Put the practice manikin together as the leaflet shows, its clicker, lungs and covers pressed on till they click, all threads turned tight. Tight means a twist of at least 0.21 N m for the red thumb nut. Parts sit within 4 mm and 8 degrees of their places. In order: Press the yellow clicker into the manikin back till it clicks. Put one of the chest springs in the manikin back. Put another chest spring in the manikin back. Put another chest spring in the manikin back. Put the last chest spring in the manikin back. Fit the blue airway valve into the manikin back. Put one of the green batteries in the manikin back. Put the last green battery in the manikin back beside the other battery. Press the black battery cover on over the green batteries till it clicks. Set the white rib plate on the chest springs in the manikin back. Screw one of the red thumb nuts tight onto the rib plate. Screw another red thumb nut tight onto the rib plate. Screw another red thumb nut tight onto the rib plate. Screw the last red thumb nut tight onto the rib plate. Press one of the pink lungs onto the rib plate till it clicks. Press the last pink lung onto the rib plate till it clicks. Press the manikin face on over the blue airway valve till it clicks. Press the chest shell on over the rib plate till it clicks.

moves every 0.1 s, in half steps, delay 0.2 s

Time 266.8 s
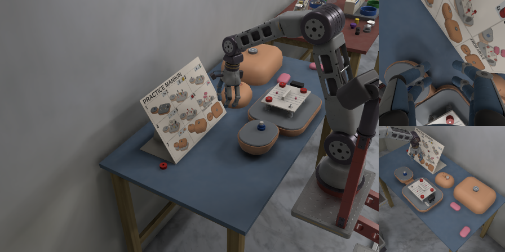C537 R523735608487599493461501592042t518471646i518529647m482529647r482471647e594631554

R456498466507432504500
R456496466509432504500
R456496466509430504500
R458496466507430504500
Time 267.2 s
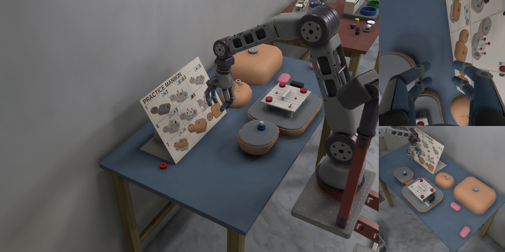C537 R514735601488599493422495563042t518471646i518529647m482529647r482471647e591632553

R458496466507430504500
R456496468507432504500
R456498468507432504500
R456498468507430504500
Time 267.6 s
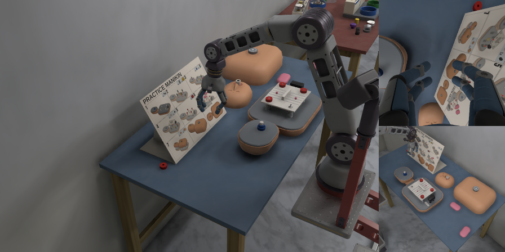C537 R505734594489599493402490517042t518471646i518529647m482529647r482471647e586633551

R458496466507430504500
R456496466507430504500
R456496466507430504500
R456498466507432504500
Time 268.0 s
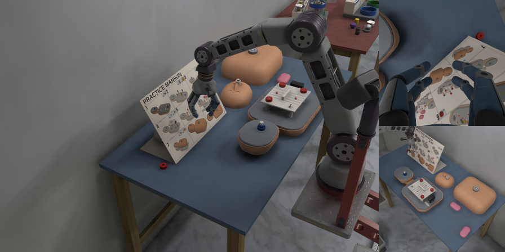C537 R496733587489599493406488469042t518471646i518529647m482529647r482471647e582635550

R456498466507432504500
R456496466507430504500
R456496468507430504500
R458496466505430503500
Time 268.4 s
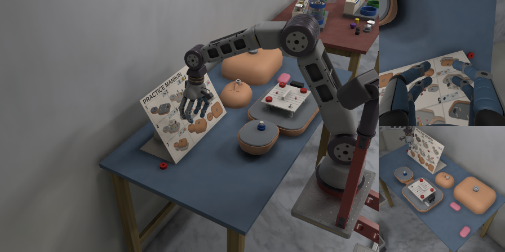C537 R487733580490599493432488428042t518471646i518529647m482529647r482471647e576637548

R458498468505430503500
R456496466505430503500
R456498468507432504500
R456496466507432504500
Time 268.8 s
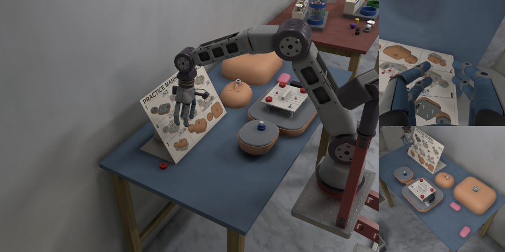C537 R479732573491599493475491404042t518471646i518529647m482529647r482471647e570640547

R456500466505430503500
R455500463505430503500
R449504462505432503500
R444508457505432503500
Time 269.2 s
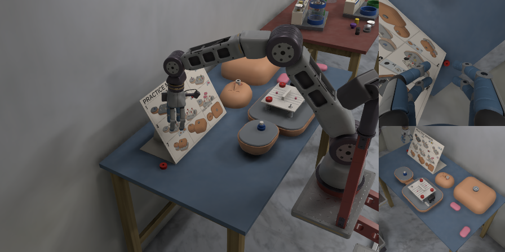C537 R470732566492599493524495403042t518471646i518529647m482529647r482471647e564643545

R437524451503438503500
R435534449503448503500
R453542463502468502500
R476540480502486502500
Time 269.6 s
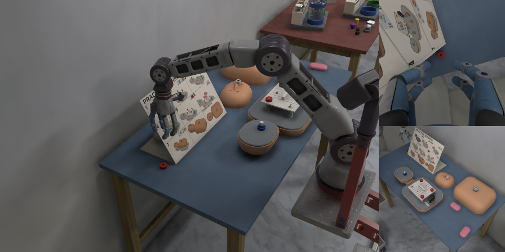C537 R458735557493600493564499423042t518471646i518529647m482529647r482471647e555650542

R491526494
hold
hold
R502500502500500500500
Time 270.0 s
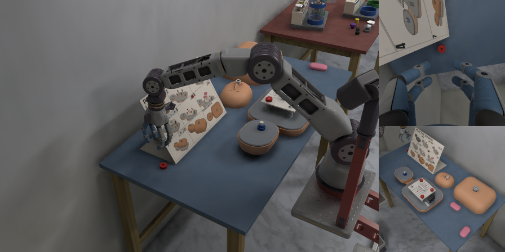C537 R453742553493600493572500431042t518471646i518529647m482529647r482471647e548655541

hold
R500500500
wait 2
R500518500500502498500
R498536500503506497500
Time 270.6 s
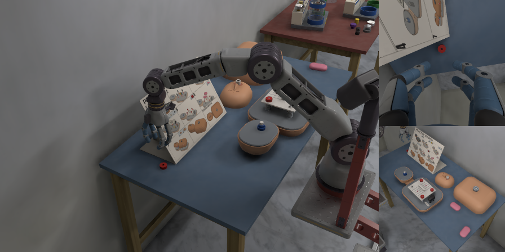C537 R453742553493600493572500431042t518471646i518529647m482529647r482471647e548655541

R498554500505508495500
R498560500505506495500
R498566500
R498566500
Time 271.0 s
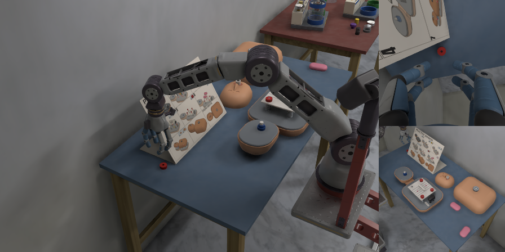C537 R453749553495600496569500428042t518471646i518529647m482529647r482471647e546658540

R500564498
R500566500
R500560500
R500554500
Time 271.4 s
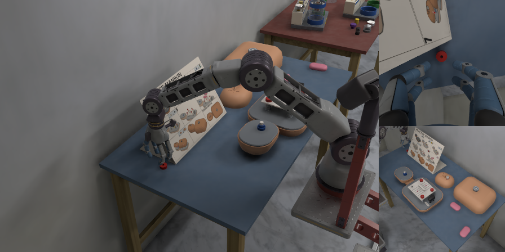C537 R453763553497600496569500427042t518471646i518529647m482529647r482471647e542662541

R500538500
R500526500
R500514500
hold
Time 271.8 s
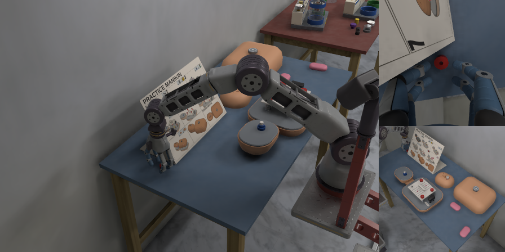C537 R453773553496600496569500427042t518471646i518529647m482529647r482471647e539666541

hold
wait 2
R500502502t500503500i500496500m500496500r500503500
R501504504t500506500i500492500m500493500r500507500
Rt500509500i500489500m500490500r500510500
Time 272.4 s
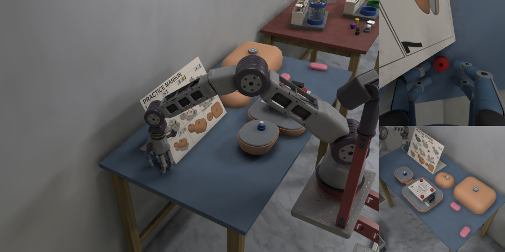C537 R453774553496600496569500427042t518471646i518529647m482529647r482471647e539667541

Rt500511500i500489500m500489500r500512500
Rt500504500i500494500m500495500r500505500
Rt500499500i500499499m500495500r500505500
Rt500505498i500490496m500494498r500506498
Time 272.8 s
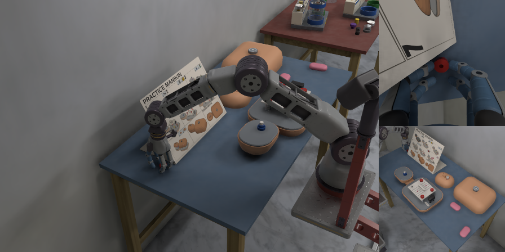C537 R453774554496600496569500427026t518479647i518521648m482519647r482481647e539667541

Rt500515494i500478491m500482492r500518492
Rt500524490i500468485m500473485r500527486
R500498500t500525489i500467483m500475486r500524486
R500490500i500467483m500482490r500518490
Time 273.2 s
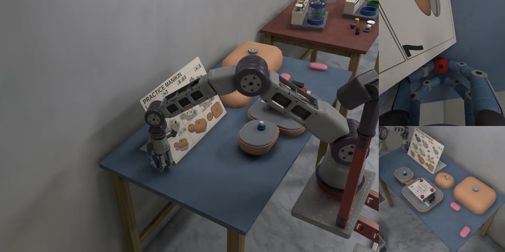C537 R453774554496600496569500427024t518479646i518519646m482507643r482493643e539667541

R500478500
R500458500
R502436500
R502410500500502500500
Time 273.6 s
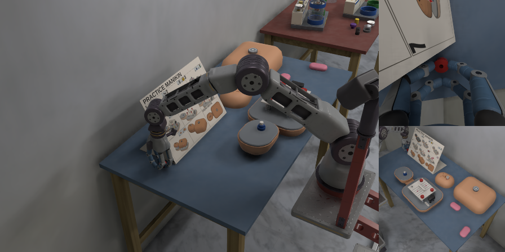C537 R453771554496600496569500427023t518480646i518519646m482505641r482495641e539666541

R502392500500504500500
R506384501500506500500
R513386505500510500500
R528390512500512500500
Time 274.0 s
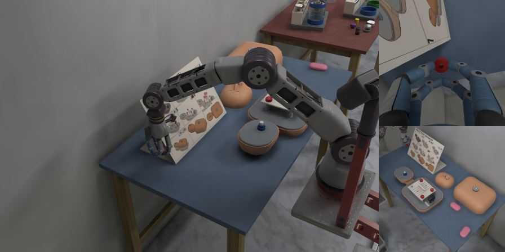C537 R453753554496600497568500426023t518480646i518519646m482505641r482495641e544660541

R546400522500514498500
R569420531500516498500
R588444540500516500500
R599470544500514500500
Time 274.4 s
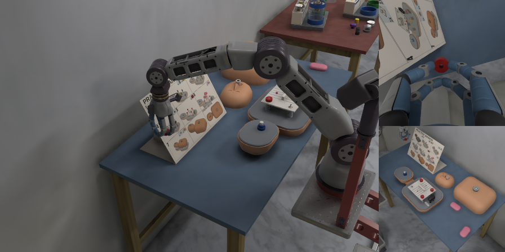C537 R460731557496600497561500421023t518480646i518519646m482505641r482495641e553651540

R604490547500514500500
R606508550498516498500
R608512550500516498500
R606516550500514498500
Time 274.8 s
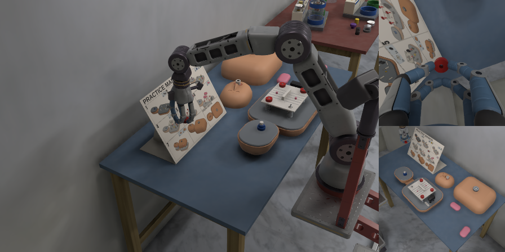C537 R480726566495600498552501415023t518480646i518519646m482505641r482495641e570639542

R606514548500514500500
R606516548500516500500
R606514548500516498500
R606514548500514498500
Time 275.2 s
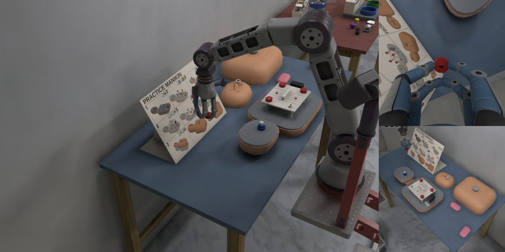C537 R502729577495600497542500409023t518480646i518519646m482505641r482495641e585632543

R606514550500514498500
R606514548500516498500
R606516550500516498500
R606516548500514498500
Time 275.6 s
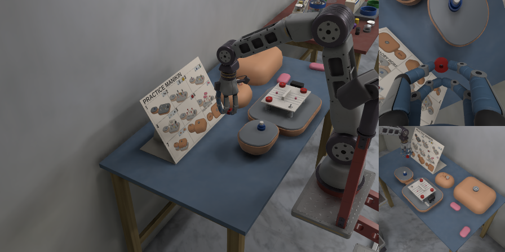C537 R524731587495600498532500405023t518480646i518519646m482505641r482495641e598627542

R606514548500514498500
R604514547500514498500
R604514549502516500500
R604514549502516500500
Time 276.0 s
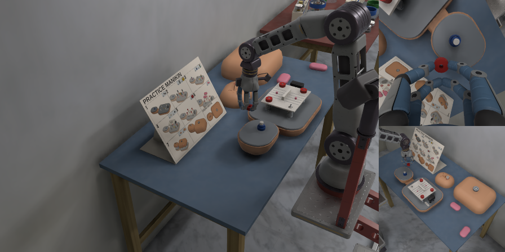C537 R545734597495600498522499402023t518480646i518519646m482505641r482495641e608625540

R606514548500516498500
R606516548500514498500
R604518547500512498500
R598520546500510498500
